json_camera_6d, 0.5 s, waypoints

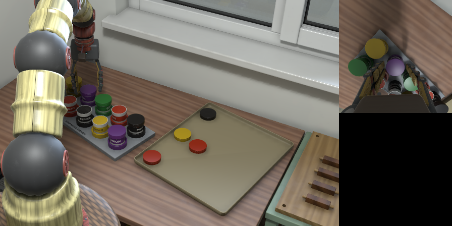R -288 -94 1821, -3 81 59, 100 -2 8, 68. Base. Camera 1117, 2 -80 -60
{"arm": {"position": [-0.288, -0.094, 1.821], "rotation": [-0.075, -0.593, 0.802, 0.997, -0.023, 0.076], "gripper": 0.068}, "base": [0.000, 0.000, 0.000]}

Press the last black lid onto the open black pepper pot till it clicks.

{"arm": {"position": [-0.219, -0.112, 1.798], "rotation": [-0.201, -0.588, 0.783, 0.979, -0.095, 0.179], "gripper": 0.068}, "base": [0.000, 0.000, 0.000]}
